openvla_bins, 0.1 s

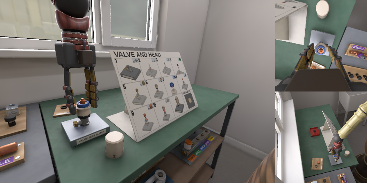R -173 39 395, -4 95 32, -55 24 -80, 53. Base. Camera 1046, 4 -95 -31

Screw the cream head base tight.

128 128 128 130 91 116 103 128 128 128
